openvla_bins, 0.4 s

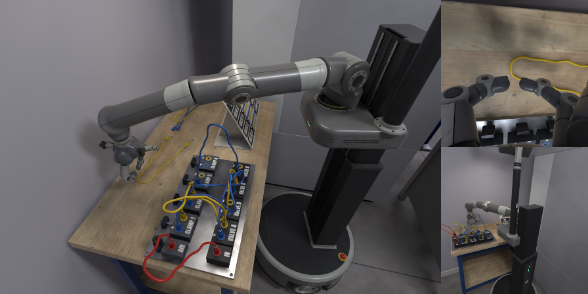R -334 98 936, -1 67 75, 24 -72 65, 14, tips 0 -20 158, 30 124 157, 0 18 160, -30 125 157. Base. Camera 747, -2 -76 -65

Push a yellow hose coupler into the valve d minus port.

128 128 128 128 128 128 24 128 128 128 128 128 128 128 128 128 128 128 128 128 128 128
